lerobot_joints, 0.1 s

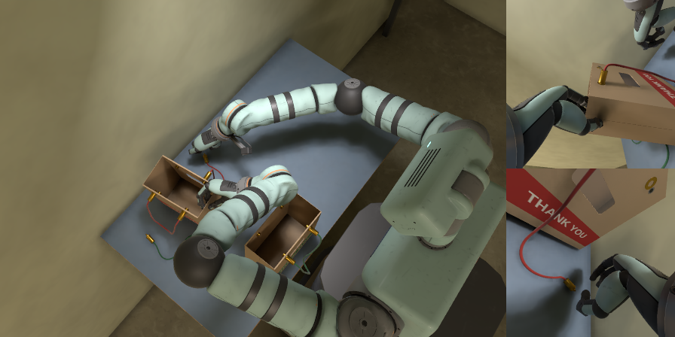R joints 75 23 -61 64 73 -58 13, 634 10 48, 17 -12 -98, 58 81 0, 12, tips 14 22 91, 15 56 91, 5 37 62. L joints 112 44 -105 123 102 -135 160, 488 164 186, 19 52 -83, -92 -19 -34, 0, tips 15 -31 104, 22 -40 104, 4 -45 106. Torso joints 229. Base. Camera 172 406 1310, 23 -31 -92, -80 -60 0
{"right_j1.pos": 74.6, "right_j2.pos": 23.2, "right_j3.pos": -61.5, "right_j4.pos": 63.6, "right_j5.pos": 73.1, "right_j6.pos": -58.1, "right_j7.pos": 12.9, "right_grip.pos": 15, "right_thumb_x.pos": 14.2, "right_thumb_y.pos": 22.3, "right_thumb_z.pos": 90.9, "right_index_x.pos": 14.6, "right_index_y.pos": 56.5, "right_index_z.pos": 91.3, "right_middle_x.pos": 5.3, "right_middle_y.pos": 36.7, "right_middle_z.pos": 62.3, "left_j1.pos": 111.8, "left_j2.pos": 44.4, "left_j3.pos": -105.4, "left_j4.pos": 122.6, "left_j5.pos": 101.8, "left_j6.pos": -135.3, "left_j7.pos": 159.8, "left_grip.pos": 0, "left_thumb_x.pos": 14.8, "left_thumb_y.pos": -31.3, "left_thumb_z.pos": 104.4, "left_index_x.pos": 21.9, "left_index_y.pos": -40.1, "left_index_z.pos": 103.6, "left_middle_x.pos": 4.3, "left_middle_y.pos": -45.4, "left_middle_z.pos": 106.0, "t1.pos": 228.6, "forward.pos": 0.0, "left.pos": 0.0, "turn_left.pos": 0.0}

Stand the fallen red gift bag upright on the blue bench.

{"right_j1.pos": 74.2, "right_j2.pos": 22.7, "right_j3.pos": -61.7, "right_j4.pos": 62.9, "right_j5.pos": 72.5, "right_j6.pos": -57.3, "right_j7.pos": 12.6, "right_grip.pos": 15, "right_thumb_x.pos": 14.1, "right_thumb_y.pos": 22.2, "right_thumb_z.pos": 90.9, "right_index_x.pos": 14.6, "right_index_y.pos": 56.5, "right_index_z.pos": 91.2, "right_middle_x.pos": 5.4, "right_middle_y.pos": 36.7, "right_middle_z.pos": 62.9, "left_j1.pos": 111.8, "left_j2.pos": 44.4, "left_j3.pos": -105.4, "left_j4.pos": 122.6, "left_j5.pos": 101.8, "left_j6.pos": -135.3, "left_j7.pos": 159.9, "left_grip.pos": 0, "left_thumb_x.pos": 18.5, "left_thumb_y.pos": -45.5, "left_thumb_z.pos": 99.4, "left_index_x.pos": 16.4, "left_index_y.pos": -30.7, "left_index_z.pos": 98.9, "left_middle_x.pos": 4.2, "left_middle_y.pos": -39.8, "left_middle_z.pos": 103.2, "t1.pos": 228.7, "forward.pos": 0.0, "left.pos": 0.0, "turn_left.pos": 0.0}
